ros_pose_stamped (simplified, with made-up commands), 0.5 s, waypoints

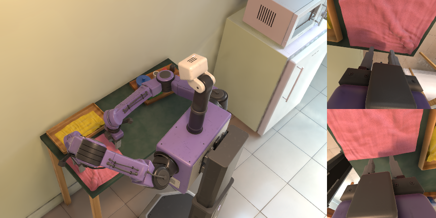R 424 86 65, 0 0 -100, 97 -23 0, 44. L 473 291 64, 0 0 -100, -97 22 0, 44. Base. Camera -311 875 1672, 32 -54 -78, -81 -58 7
right_pose: {position: {x: 0.4241, y: 0.0857, z: 0.0648}, orientation: {x: -0.784, y: -0.621, z: -0.001, w: 0.000}}
right_gripper: {position: 0.0444}
left_pose: {position: {x: 0.4727, y: 0.2914, z: 0.0642}, orientation: {x: -0.623, y: 0.782, z: 0.001, w: 0.001}}
left_gripper: {position: 0.0436}
base: {forward: 0.0000, left: 0.0000, turn_left: 0.000}

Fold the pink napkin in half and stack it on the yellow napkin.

right_pose: {position: {x: 0.4248, y: 0.0866, z: 0.0107}, orientation: {x: -0.776, y: -0.630, z: 0.000, w: -0.003}}
left_pose: {position: {x: 0.4666, y: 0.2987, z: 0.0098}, orientation: {x: -0.630, y: 0.776, z: 0.001, w: 0.001}}
base: {forward: -0.0001, left: 0.0000, turn_left: 0.000}
